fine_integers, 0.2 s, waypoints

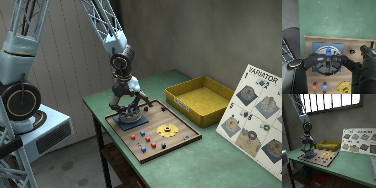R 484 -101 60, 13 17 -98, 92 -40 5, 11, tips 0 -19 158, 30 103 172, 0 15 160, -30 104 172. Camera -338 -911 759, 66 58 -48, 62 -78 -9
48412,-10128,6022,-25496,-16851,-3142,1085,0,-1880,15800,3034,10324,17218,0,1536,16002,-3034,10419,17162

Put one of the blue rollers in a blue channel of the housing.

48415,-10114,6010,-25494,-16851,-3138,1533,0,-1918,15792,3034,10415,17210,0,1901,16080,-3034,10495,17094
